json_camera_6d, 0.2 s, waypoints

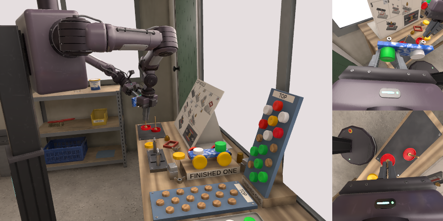R -105 38 1289, -11 92 38, 59 -24 77, 4. L -145 -77 1518, 73 63 -27, -52 24 -82, 41. Base. Camera 474, -5 -96 -26
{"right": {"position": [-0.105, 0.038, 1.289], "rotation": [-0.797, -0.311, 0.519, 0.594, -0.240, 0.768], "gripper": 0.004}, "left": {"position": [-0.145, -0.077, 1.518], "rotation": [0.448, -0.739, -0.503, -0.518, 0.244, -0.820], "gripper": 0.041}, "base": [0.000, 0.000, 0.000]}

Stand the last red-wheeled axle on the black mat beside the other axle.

{"right": {"position": [-0.104, 0.064, 1.294], "rotation": [-0.796, -0.312, 0.518, 0.594, -0.242, 0.767], "gripper": 0.000}, "left": {"position": [-0.145, -0.077, 1.517], "rotation": [0.452, -0.741, -0.497, -0.514, 0.239, -0.824], "gripper": 0.031}, "base": [0.000, 0.000, 0.000]}
